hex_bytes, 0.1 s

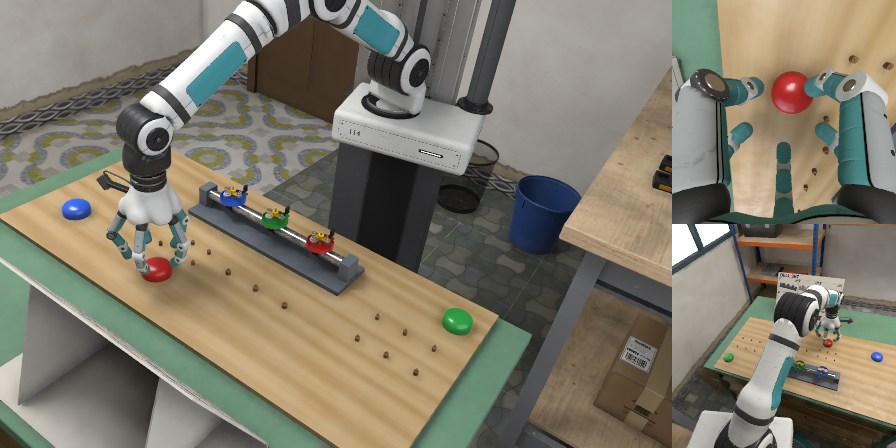R -250 737 878, 0 100 0, 98 0 21, 74, tips 0 -45 146, 43 -14 147, 26 36 146, -27 36 147, -43 -14 146. Base. Camera 812, 7 58 81, 99 -12 0

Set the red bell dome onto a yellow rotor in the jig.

8127FE81380080080087B800800800800800800800800800800800800800800800800800800
